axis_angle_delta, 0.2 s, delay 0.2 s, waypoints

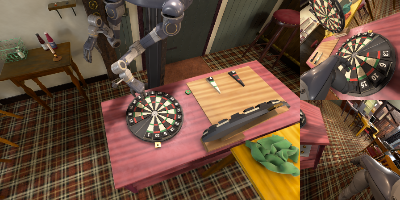R 335 -268 183, 0 0 -100, 100 0 0, 96, tips 15 -12 123, 21 106 124, 4 106 125, -13 107 122, -28 104 102. L 448 171 97, 0 0 -100, 7 -100 0, 36, tips 14 -21 124, 24 -73 125, 7 -72 125, -10 -41 63, -22 -40 56. Base. Camera 904 545 887, -49 -31 -82, -50 87 -3

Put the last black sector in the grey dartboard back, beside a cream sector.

right position: 0.0 0.1 0.0; rotation: -0.79 -0.62 0.00 0.1
left position: -5.0 8.7 1.0; rotation: -0.01 0.00 1.00 16.2; gripper: 3.7; thumb: 0.0 -0.1 0.0; index: 0.0 0.0 0.0; middle: 0.0 0.0 0.0; ring: 0.0 0.1 0.2; little: 0.0 0.0 0.3
base: 0.0 0.0 0.0
